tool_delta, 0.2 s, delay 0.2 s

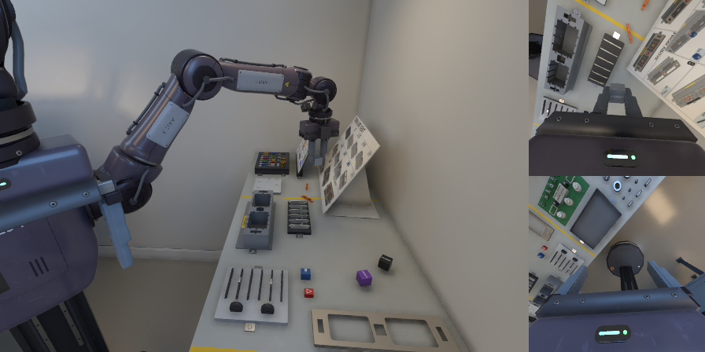R -189 181 165, 0 100 0, -74 0 -68, 110. L 160 314 781, 0 100 1, 96 0 28, 26. Base. Camera 536, -1 43 90, 100 2 0

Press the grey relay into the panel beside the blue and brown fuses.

R499496500500500500500 L502503503500500500475 B492549541
